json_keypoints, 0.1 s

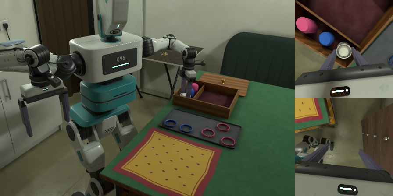R 277 -426 228, 0 0 -100, 0 -100 0, 128. L 229 410 58, 0 0 -100, 89 -45 0, 62. Base. Camera 1089 -714 766, -64 61 -47, 68 74 3
{"right": {"points": [276.7, -425.7, 348.1, 276.7, -351.7, 228.1, 276.8, -499.7, 228.1]}, "left": {"points": [229.5, 410.3, 178.1, 266.0, 392.0, 57.9, 192.2, 428.8, 58.2]}, "base": [0.0, 0.0, 0.000]}

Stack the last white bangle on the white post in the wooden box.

{"left": {"points": [228.5, 410.5, 158.1, 271.7, 388.8, 37.9, 184.5, 432.3, 38.2]}}
